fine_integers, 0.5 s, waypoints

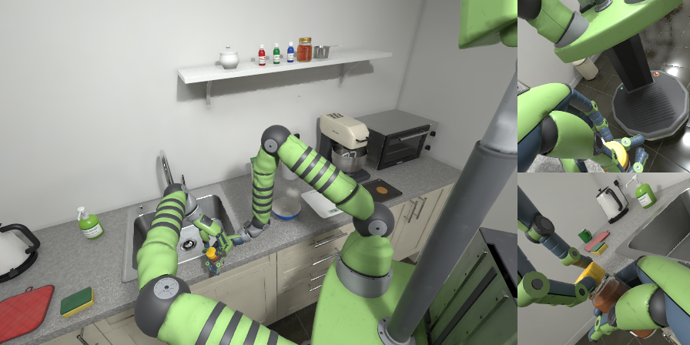R 554 -31 81, -7 93 -36, 100 6 -2, 7, tips 16 35 148, 23 63 143, 5 52 143. L 581 -55 156, 9 3 -100, 97 22 10, 31, tips 20 -18 147, 22 -65 144, 5 -64 143. Camera 169 400 851, 34 -77 -54, -93 -38 -5
55370,-3119,8078,-14333,-14978,-9503,709,1608,3545,14820,2297,6326,14264,540,5181,14319,58091,-5476,15570,19285,24092,1234,3125,2022,-1828,14673,2192,-6488,14359,518,-6418,14284

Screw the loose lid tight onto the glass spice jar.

55356,-3131,8162,-14226,-15062,-9538,0,1886,6405,14176,2121,4546,13859,540,4980,14219,58110,-5431,15813,18011,25029,1197,3515,2073,-1587,14673,2172,-6734,14396,541,-6675,14297
